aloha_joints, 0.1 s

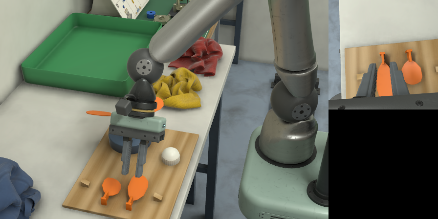R joints -24 7 14 120 35 39 104, 357 346 91, 1 50 -87, 100 -2 0, 20. Torso joints 397. Camera 74 1066 816, 22 -77 -59, -96 -27 -1
[-0.412, 0.120, 0.244, 2.095, 0.610, 0.689, 1.809, 0.18, 0.397]

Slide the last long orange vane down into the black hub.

[-0.416, 0.158, 0.255, 2.117, 0.641, 0.632, 1.764, 0.18, 0.397]
